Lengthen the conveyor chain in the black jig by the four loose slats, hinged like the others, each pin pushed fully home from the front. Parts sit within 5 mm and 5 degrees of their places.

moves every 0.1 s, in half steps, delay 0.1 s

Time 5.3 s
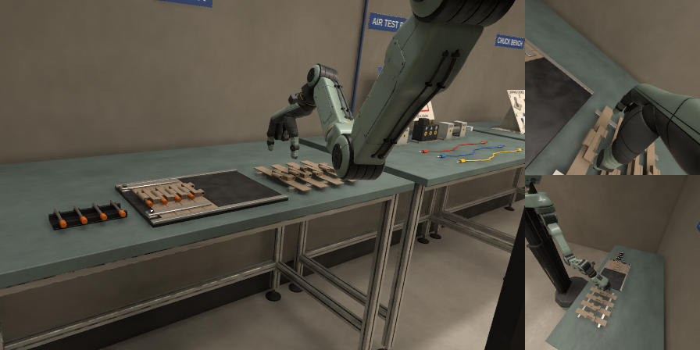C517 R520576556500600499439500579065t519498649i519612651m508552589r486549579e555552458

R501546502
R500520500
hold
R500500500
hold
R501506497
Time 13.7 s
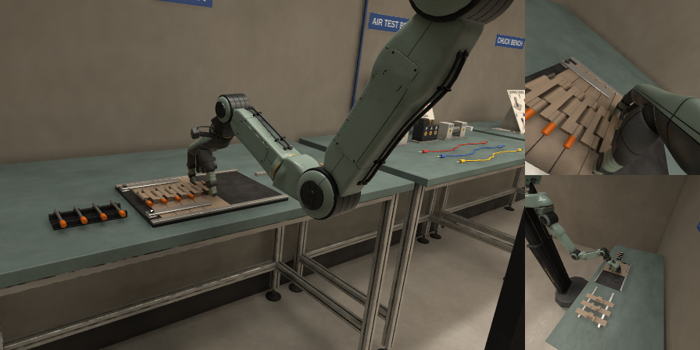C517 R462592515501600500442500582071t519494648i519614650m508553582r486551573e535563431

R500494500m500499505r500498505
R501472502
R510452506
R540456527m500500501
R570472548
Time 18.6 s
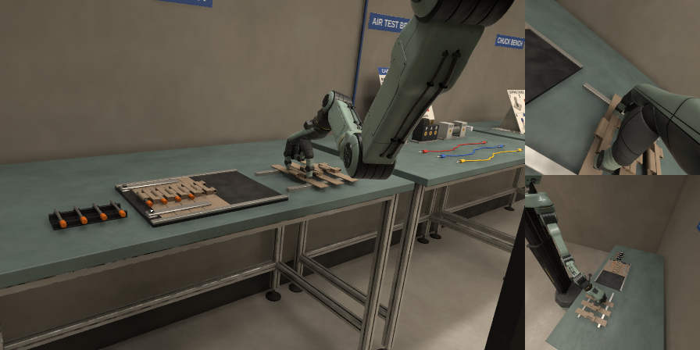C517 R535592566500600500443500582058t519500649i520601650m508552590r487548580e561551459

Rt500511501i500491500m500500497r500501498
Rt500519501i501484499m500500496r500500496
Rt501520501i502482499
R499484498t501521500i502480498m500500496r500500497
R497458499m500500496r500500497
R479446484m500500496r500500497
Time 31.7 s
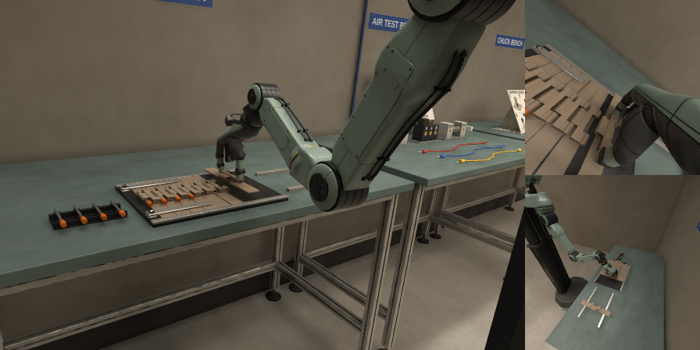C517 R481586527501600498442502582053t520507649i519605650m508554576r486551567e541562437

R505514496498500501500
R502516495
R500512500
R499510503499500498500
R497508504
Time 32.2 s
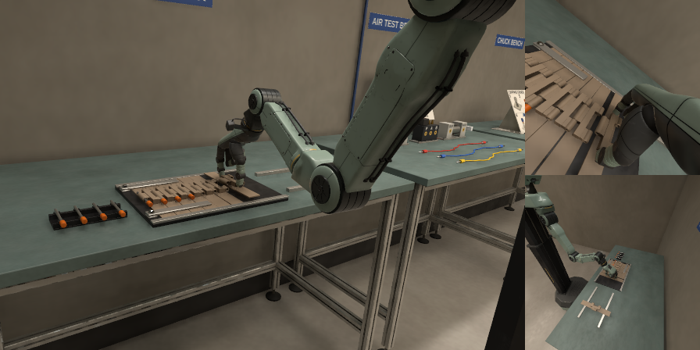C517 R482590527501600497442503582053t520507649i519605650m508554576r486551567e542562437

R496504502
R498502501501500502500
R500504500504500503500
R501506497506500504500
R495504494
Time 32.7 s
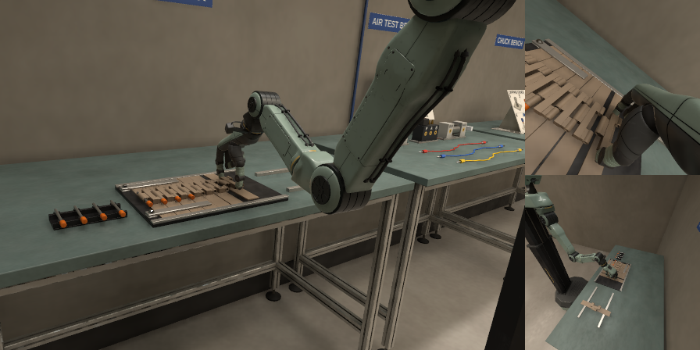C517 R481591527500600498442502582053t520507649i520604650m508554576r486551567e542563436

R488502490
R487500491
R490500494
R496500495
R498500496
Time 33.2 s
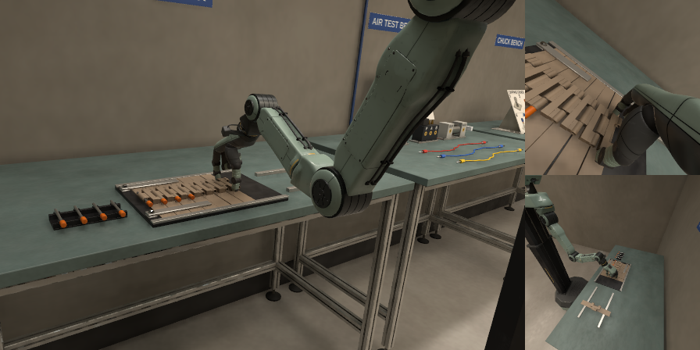C517 R479592525500600500442500582053t520507649i519605650m508554576r486551567e542564434

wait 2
Rt501516500i501485500
Rt500505500i500495500
Rt500499500i500501500
hold
Rt500499500
Ri500501500
Rt500497500i500503500
Rt500493500i500507500m500499504r500499504
Rt500492500i500508500m500498508r500499506
Ri500505500m500498509r500499506
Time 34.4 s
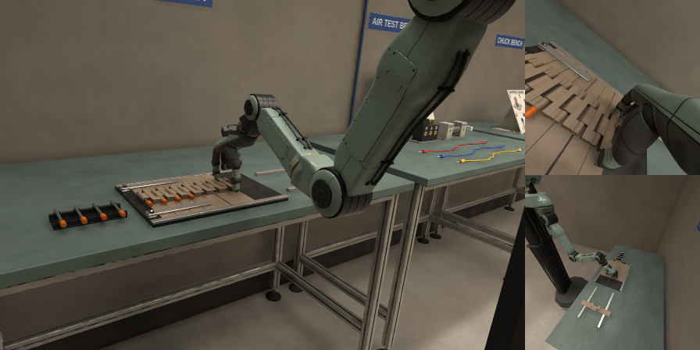C517 R478592525500600499442500582063t520500649i519612650m508553578r486551569e542564434

Rt500498500m500500508r500499507
Rm500501505r500499506
R500498500m500501504r500499505
R500486500
R500472500
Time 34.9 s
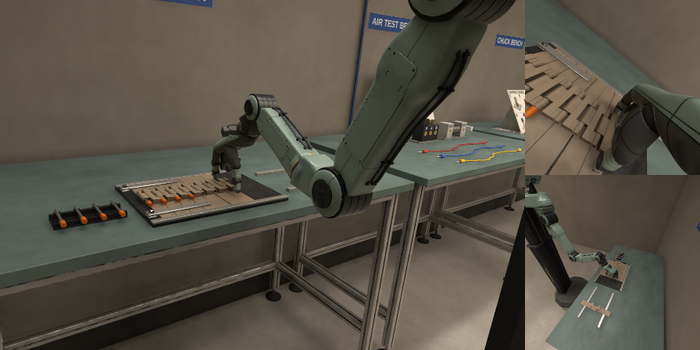C517 R478592525500600499442500582068t519497649i519615650m508552589r487549579e542564434

R500462500
R500460500
R500474500
hold
hold
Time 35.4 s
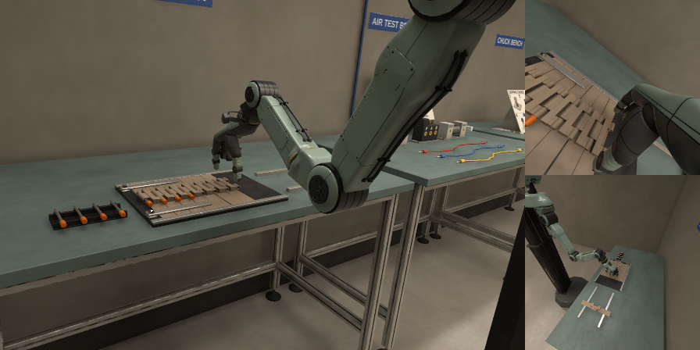C517 R478584525499600500442500582068t519497649i519615650m508552589r487549579e540562436

R520500514500510500500t500501500i500498500
R544500532500520500500t500505500i500495500
R568500549501534497500t500508500i500492500
R583498560500548496500t500510500i500490500
R585500561500554496500t500510500i500490500
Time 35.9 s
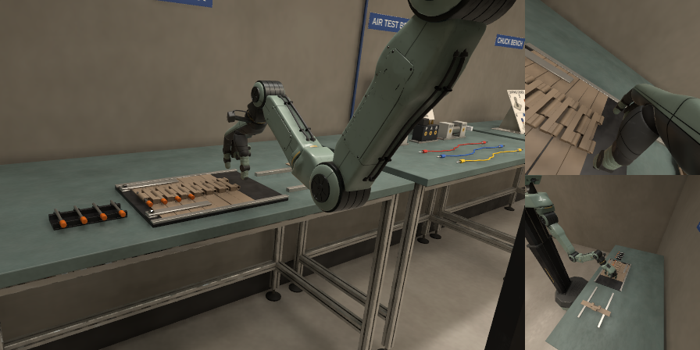C517 R490584533500600500460501591058t520503649i519608650m508552589r487549579e543562439

R582500558500556496500t500511500i500489500
R577500553500556496500t500510500i500489500
R575500553500556496500t500510500i500489500
R575500553500556496500t500509500i500495500
R573498553499556494500t500508500i500495500
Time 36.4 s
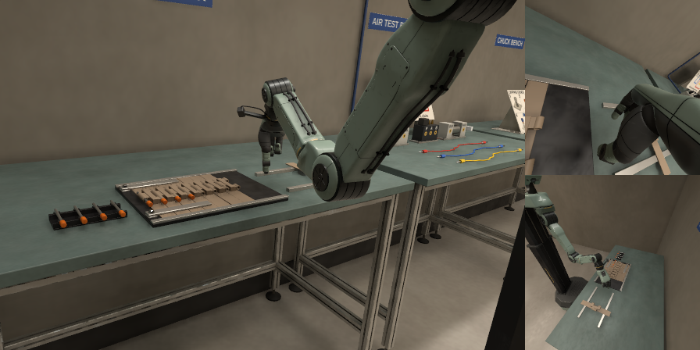C517 R510584547502600498506502600036t520517649i519593650m508552589r487549579e543559445

R573500553497556495500t500501500i500496500
R575500553498556496500t500506499i501488499m500500497r500500498
R580500554498556496500t500501500i500498500m500500501r500500501
R582498558497556495500t500505499i500497499m500500501r500500501
R579498557498548496500t500499500i500504500
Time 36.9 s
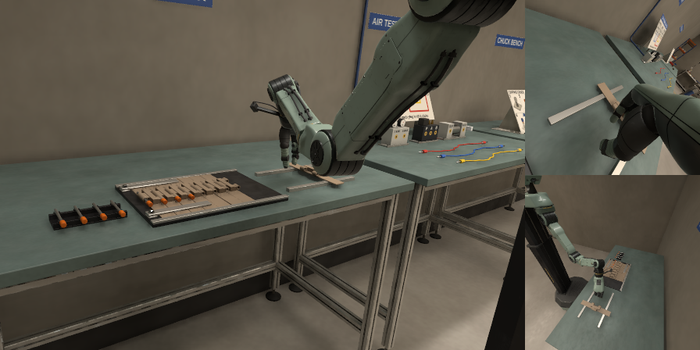C517 R533584563502600493560504580024t520526649i520584650m508552589r487549579e543545463

R576500554499542498500i500503500
R568502547499534498500
R552506537501520497500
R534508524501508497500
R513504509
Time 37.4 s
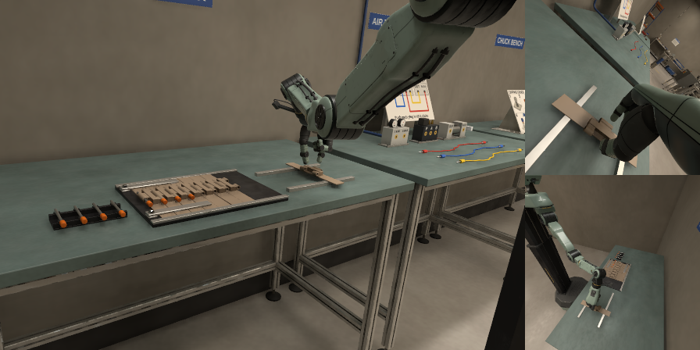C517 R550584575501600491581504558026t520525648i520587650m508552590r487549580e546532475

hold
R499500498
hold
R500508500
R501520502
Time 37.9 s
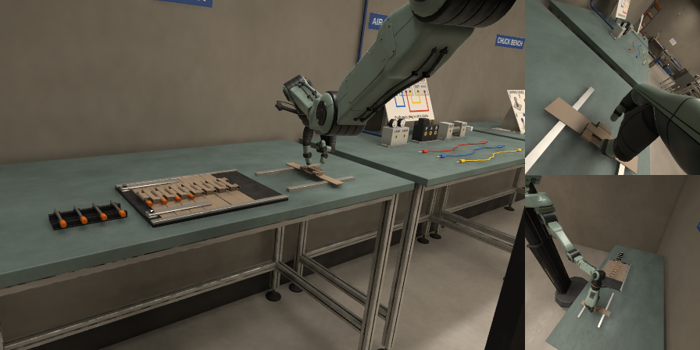C517 R551585576502600491582504558026t520525648i520587650m508552590r487549580e547531476

R503528501
R502528499
R499522498
R500512500
R500504500
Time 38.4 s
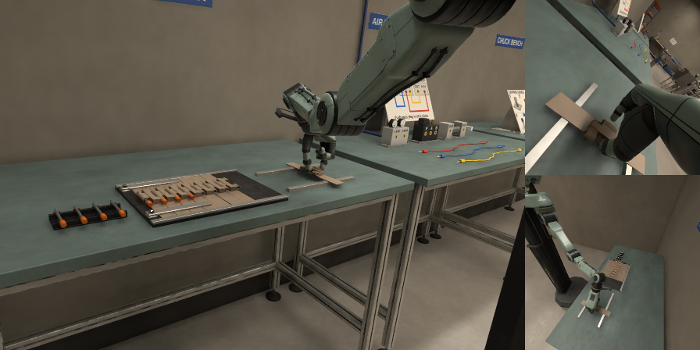C517 R552592576502600491582504558026t520525648i520587650m508552590r487549580e547531476

hold
hold
Rt500503500i500498500
Rt500505500i500496500
hold
Rt500504500i500496500
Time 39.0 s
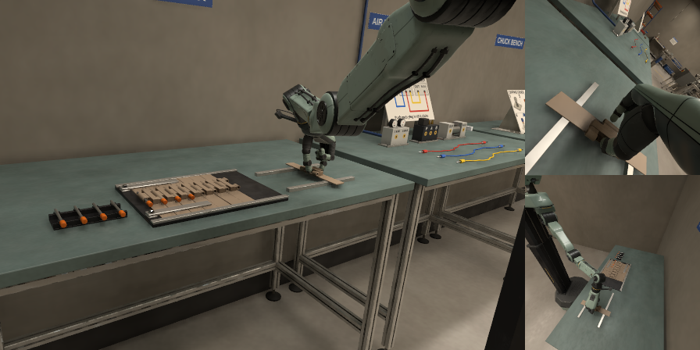C517 R552592576502600491582504558020t520529648i520585650m508552590r487549580e547532476

Rt500503500i500496500
Rt500503500i500496500
Rt500504500i500496500
Rt499499500i500496500
Rt500502499i500497499
Rt500510498i501490498m500500497r500500497
Rt501518496i502485496m500499496r500500496
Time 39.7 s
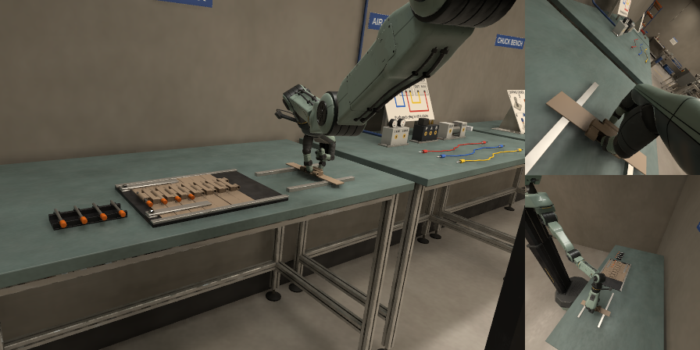C517 R552592576502600491582503558016t520531649i520580650m508552590r487549580e547532476

R500500500t502519495i503483495
R500488500t502520495i503482495m500500496r500500497
R499462498m500500496r500500497
R490450494500492500500m500500496r500500497
R473460482500476500500t502519495m500500496r500501497
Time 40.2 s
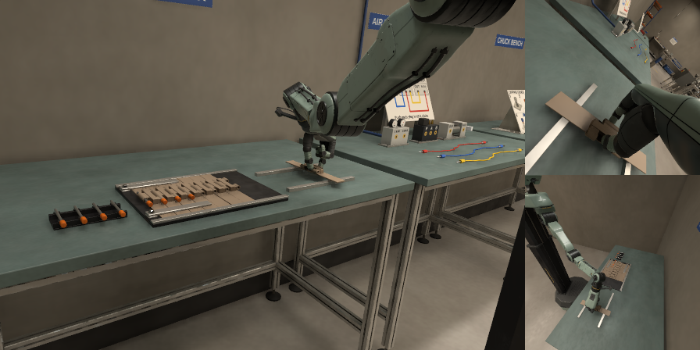C517 R551587576502600491581503558013t520534648i521579650m508552583r487549574e547533475

R462474472500462500500m500500496r500501497
R458486469500452500500
R456496468498446501500m500501497r500501497
R456500468498444501500
R459500471501442502500
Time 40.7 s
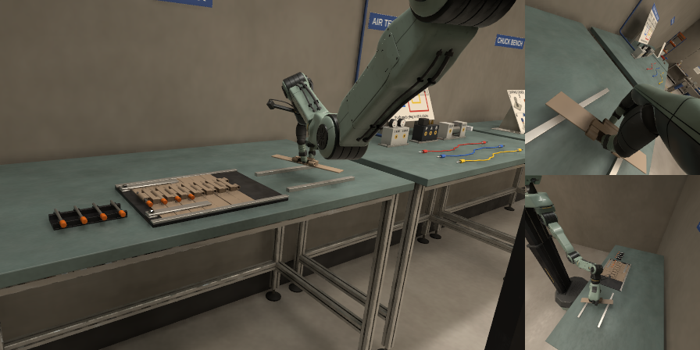C517 R541582568506600493551503586013t520534648i521579650m508553578r487550569e547547463

R460500473501442502500m500501499r500501498
R462500472498442501500
R463500474498442501500
R465500475499442503500
R468500476499442503500
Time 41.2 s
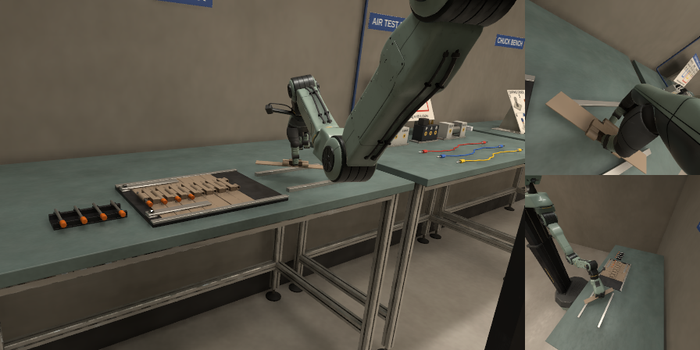C517 R530582561509600497497503600014t520534648i521579650m508554576r486552567e550554454

R466500476499444503500
R466500476499444503500
R466500476499442503500
R468500476499442503500
R468500476498442501500
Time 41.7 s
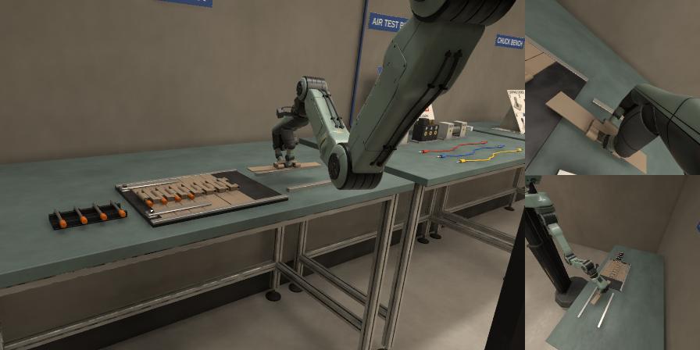C517 R522582555509600502450503587014t520534648i521579650m508554576r486552567e553556452

R466498476496442502500
R466498476496442502500
R466500476498442501500
R466500476498442501500
R466498476496442502500
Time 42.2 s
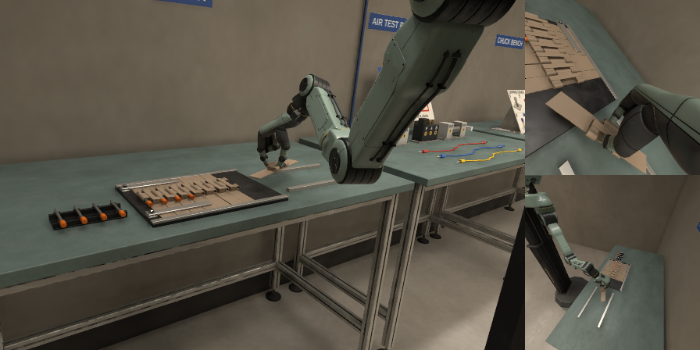C517 R511582548507600506409504542014t520534648i521579650m508554576r486552567e553552457

R465500475496442502500
R463500474496442502500
R462498472496442502500
R459498471498444501500
R458498469498444501500
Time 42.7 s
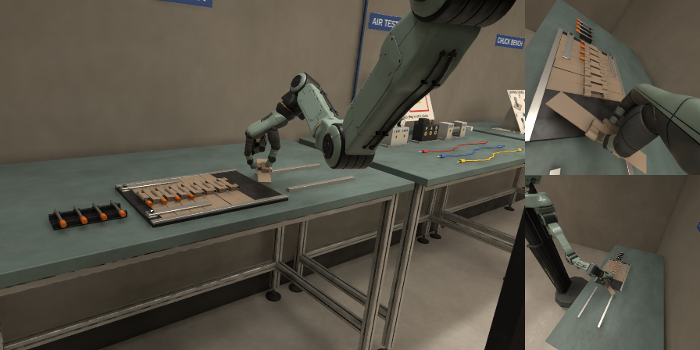C517 R501582541503600508401503488014t520534648i521579650m508554576r486552567e548545465

R455500467497442499500
R452502466497444499500
R460514473498458501500
R476526483500476500500
R489522492
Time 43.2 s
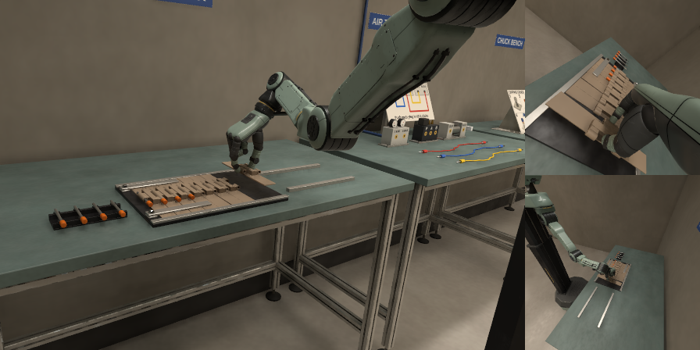C517 R490584533499600507416503446014t520534648i521579650m508554576r486552567e540538469

R496508497
hold
hold
R502506499
R503512501499502498500
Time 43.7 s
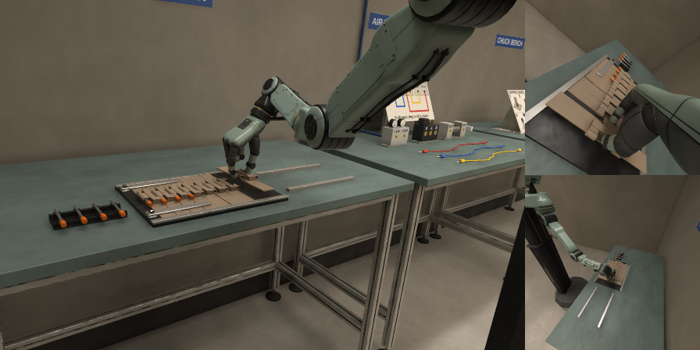C517 R489587532499600508418504443014t520534648i521579650m508554576r486552567e540538469

R503514501
R500512500
R498510501
R496508502
R497504504
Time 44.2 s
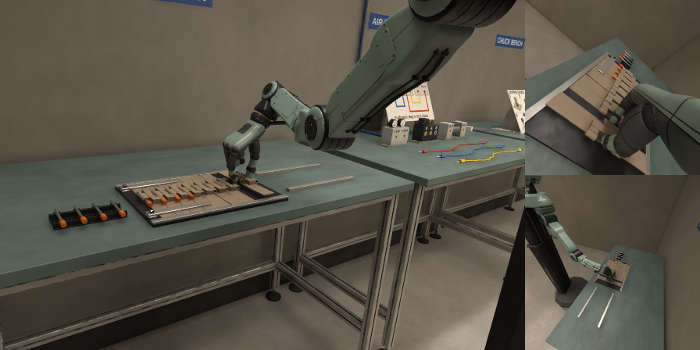C517 R489591532500600507418504443014t520534648i521579650m508554576r486552567e539538469

R499502503t503519495
R500504500503500501500
R501506497504500503500
R501506497504500503500
hold
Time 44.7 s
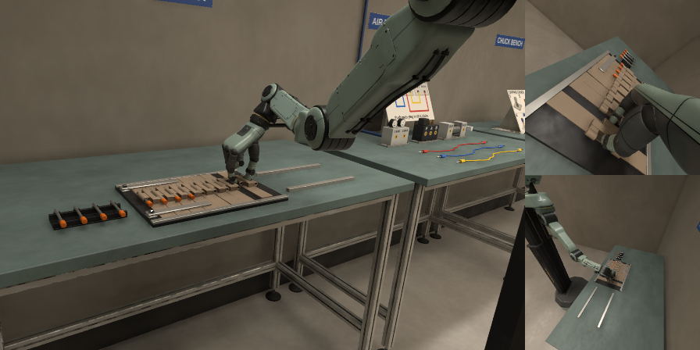C517 R489592532499600509418504443014t521534649i521579650m508554576r486552567e540540468

R502502499
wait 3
Rt501509498i501490498
Rt501500500i500499500
Rt500499500i500501500
hold
Rt500499500i500501500
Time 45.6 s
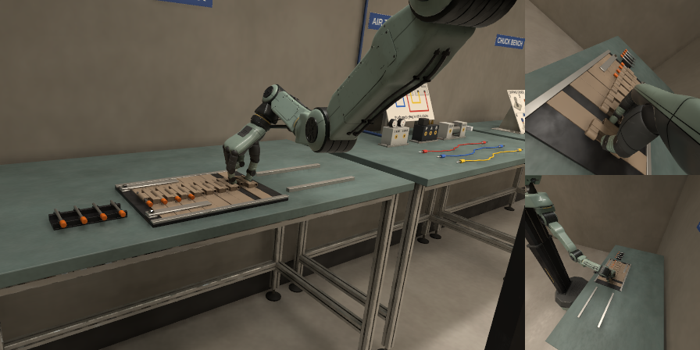C517 R489592532499600509418504443018t520531649i520582650m508554576r486552567e540540468

hold
Rt500497500i500503500
hold
Rm500500501r500499501
Rm500499506r500498506
R500498500496500506500m500498509r500499507
R503496501492500515500t499499500i499500500m500498509r500500508
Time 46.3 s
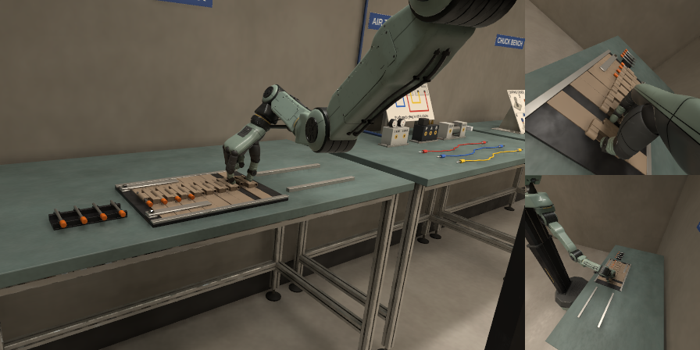C517 R489592532497600508418502443021t520529649i520584650m508552582r487550572e540540468

R506494504486500520500m500500507r500499506
R507494505481500525500m500500503r500498505
R507492505482500527500m500501502
R507494505484500526500m500501502
R501494502487500520500r500500501
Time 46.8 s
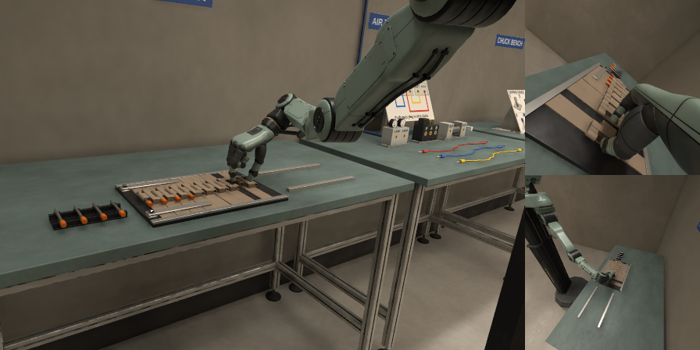C517 R490591533475596493420475445022t519528649i520585650m508552589r487548579e546533475

R493498495
R486500489
R482500486
R482500486t500501500
R486500489
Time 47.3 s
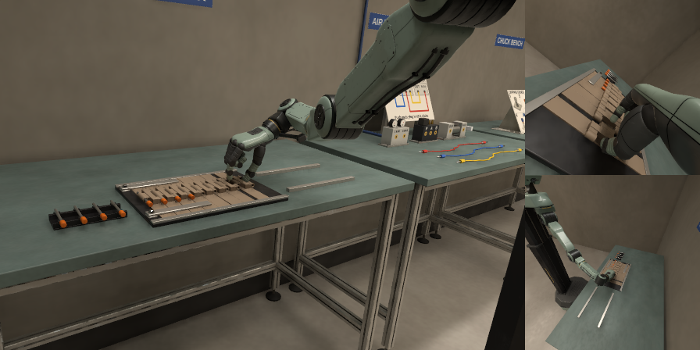C517 R486590530471595490421471446022t519528649i520585650m508553590r487548580e545533475

R490500494
R494500496
R496500497
hold
hold
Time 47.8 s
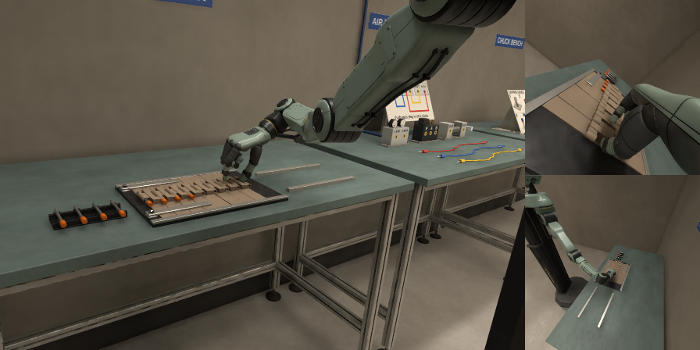C517 R484590529471595490421471446021t519528649i520585650m508553590r487548580e544535473

hold
R503494501
R504484503
R504472503
R503466501
R502478499
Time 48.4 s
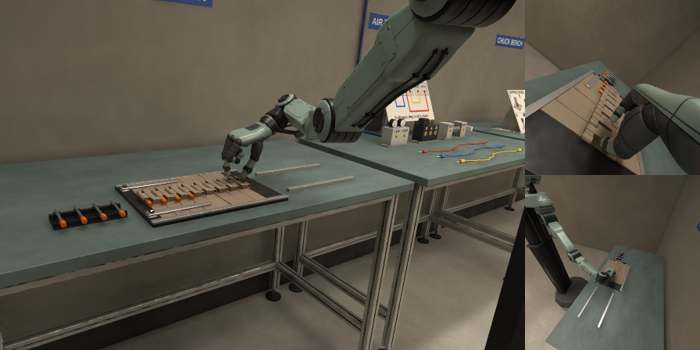C517 R485585529471595491421471446021t519528649i520585650m508553590r487548580e545535473

hold
hold
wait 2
Rt500495501i501506501m499500505
Rt500483502i503518502m498506526
Rt500470501i506530501m498532550
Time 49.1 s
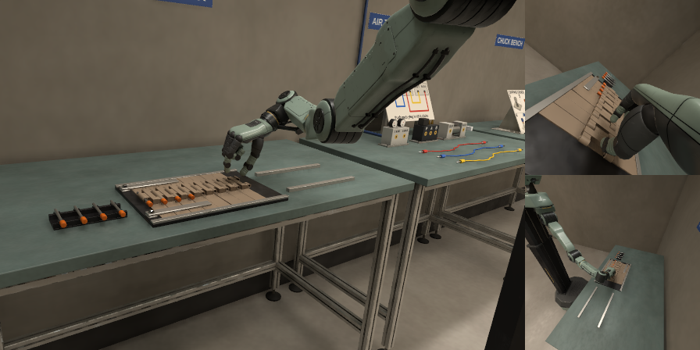C517 R485584529471595490421471446026t519526649i520588651m508552593r487548580e545535473

Rt500468499i506531498m499559552
Rt500475497i505518498m502566531
Ri506510497m501538508
Ri504504499m502519500
hold
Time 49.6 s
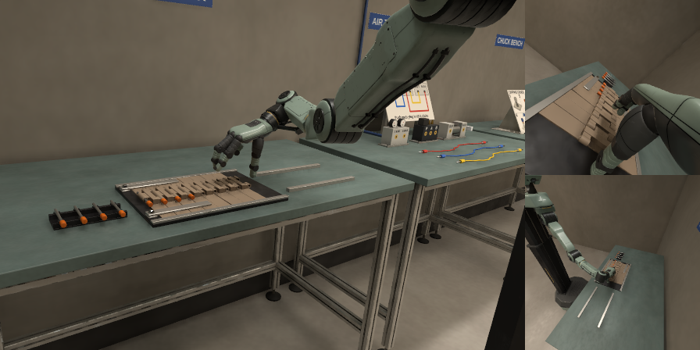C517 R485584529471595490421471446114t519488648i529621650m508620650r487548580e545535473

hold
Rm500501500
R496500497t500506501i500498500m500498499
R479500484t500510502i500494501m500495500
R456498466501500497500t500512501i500492500m500492500
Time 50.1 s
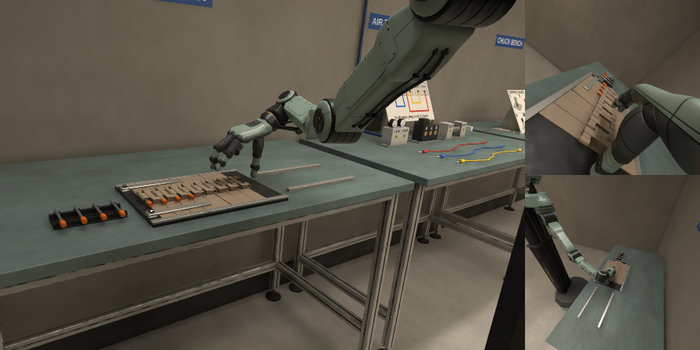C517 R484584529471595490421471446114t519491648i530623650m508624650r487548580e544536472

R435498449502500495500t500511500i500491500m500490500
R423500438502500495500t500510500i500490500m500489500
R416502434502500495500t500509500i500490500m500489500
R417500436502500495500t500510500i500490500m500489500
R417500436500498496500t500511500i500490500m500489500
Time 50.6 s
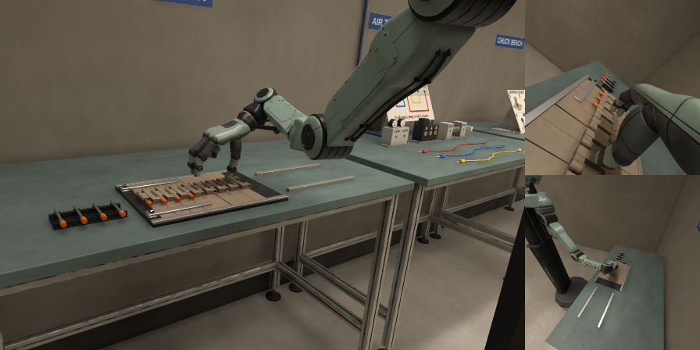C517 R465584514476597492420476445081t519508649i530607650m508608650r487548580e534545460

R418500433500498496500t500510500i500489500m500489500
R418500433502500495500t500509500i500489500m500489500
R416498434504500494500t500509500i500489500m500489500
R417498436504500494500t500508500i500489500m500490500
R417500436501500493500t500509500i500489500m500490500
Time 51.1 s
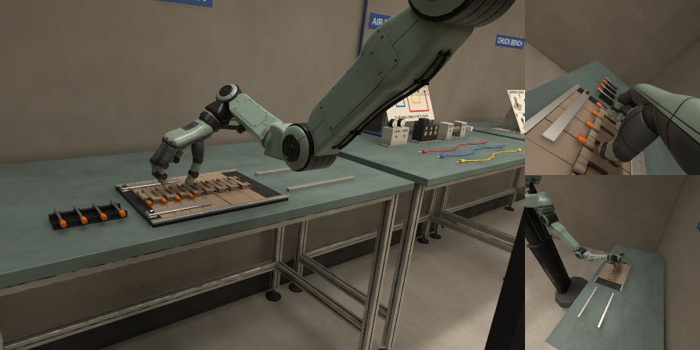C517 R443584496483598494419482444049t519523649i530590650m508591650r487548580e523547451

R417500436501498493500t500510500i500489500m500489500
R418500433502498495500t500510500i500495500m500489500
R418498433502500495500t500504500i500495500m500495500
R416498434504500494500t500504500i500496500m500496500
R417498436504500494500t500504498i500496499m500498499r500500499
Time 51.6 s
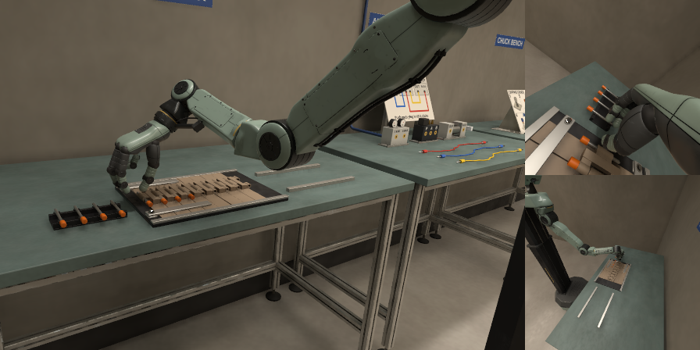C517 R420584477490599495418489443024t519534649i530578650m508577650r487548580e509542444

R417498436503500496500t500501500i500498500m500499500r500501500
R417500436503500496500t500501500r500501500
R419500435503500496500r500500501
R419498435501500497500
R420498437501500497500
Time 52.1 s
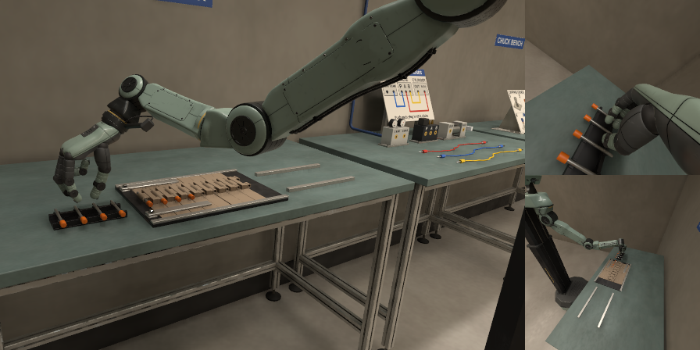C517 R398584459496600497418495443019t520537649i530575650m508576650r487549580e494532437

R436504451502500499500
R458512469
R481510485
hold
hold
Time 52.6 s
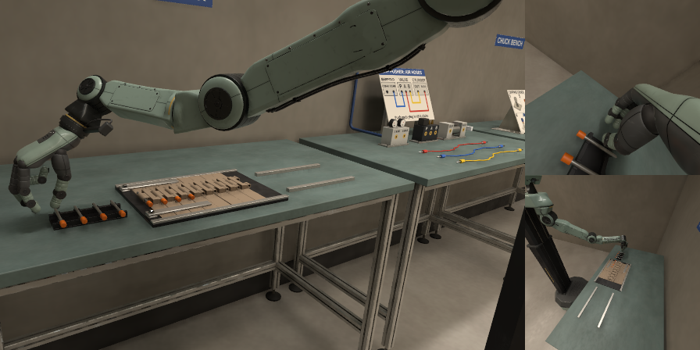C517 R385586450498600498418497443019t520537649i530575650m508576650r487548580e486523434

hold
hold
R512506510500498500500
R522514518
R524520517
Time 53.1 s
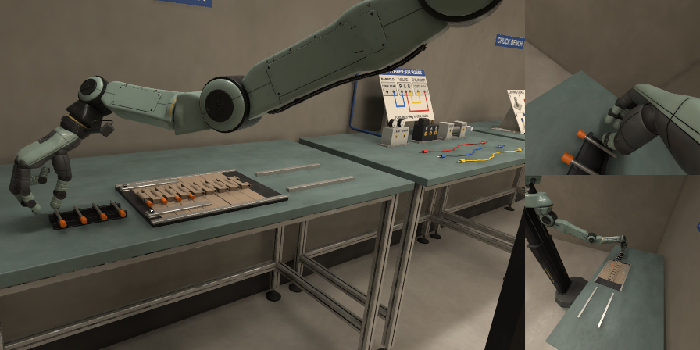C517 R387587451497600498419496442019t520537649i530575650m508576650r487548580e488526435

R518522514
R510524506
R503524501
R500516500
R500510500
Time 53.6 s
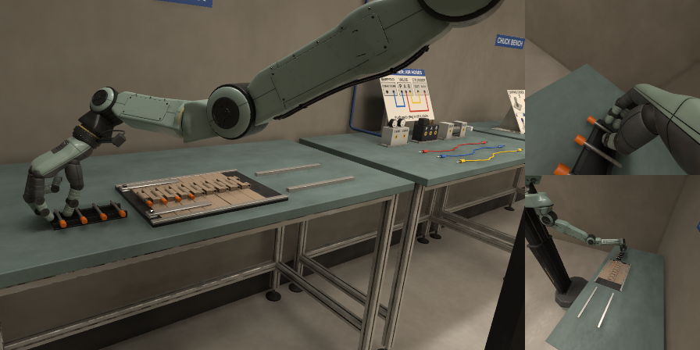C517 R390593453497600498419496442019t520537649i530575650m508576650r487548580e489527436

hold
R500500500
hold
hold
Rt500504500i500496500m500496500
Rt500505500i500494500m500495500
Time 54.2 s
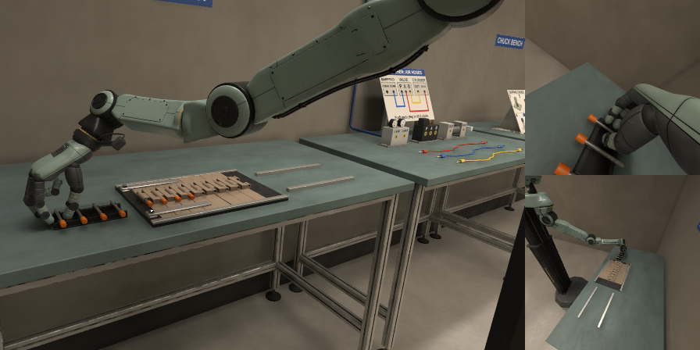C517 R390594453497600498419496442018t520538649i530574650m508575650r487548580e489527436

Rt500505500i500494500m500495500
Rt500505500i500494500m500495500
Rt500505500i500494500m500495500
Rt500505500i500494500m500494500
Rt500499500i500498500m500494500
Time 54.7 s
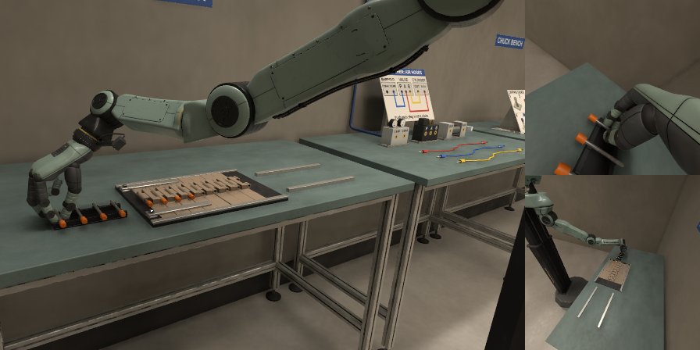C517 R390594453497600498419496442004t520544649i531566651m508567650r487548580e489527436

Rt500504498i500496498m500499499r500500499
Rt500509497i499495498m500499498r500500498
Rt501514496i499495498m499498498r500500496
R500498500i498494498m499496498
R500494500r500500496
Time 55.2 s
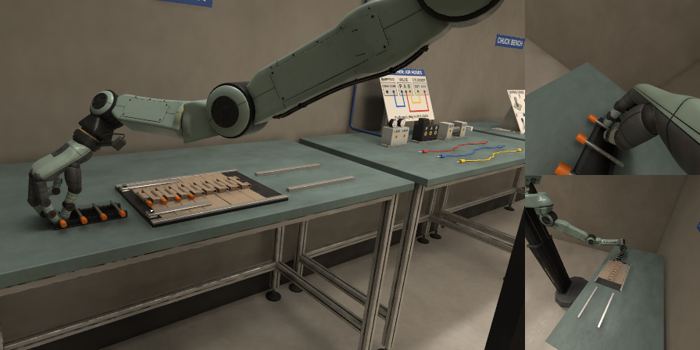C517 R390594453497600498419496442002t520545649i531565651m508566650r487549577e489527436

R500488500t501511497r500500497
R500482500r500500497
R500480500r500501497
R500482500
R500488500r500501497
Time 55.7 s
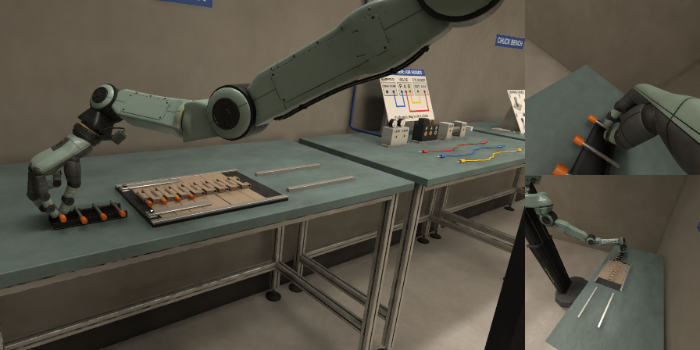C517 R390590453497600498419496442002t519545649i531565651m508566650r487549572e490528436

R500494500
Rr500501497
hold
hold
R500496500r500501499
R500486500e498482501
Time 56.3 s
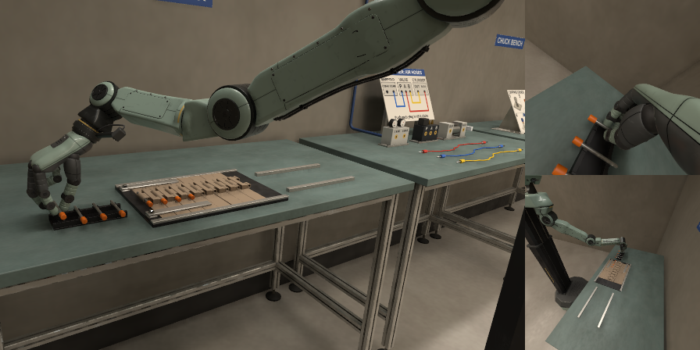C517 R390589453497600498419496442002t519545649i531565651m508566650r487551568e490528436

R500472500e498466501
R500458500e498456501
R502448499e500456500
R500442500e500456500
R500450500e498456501
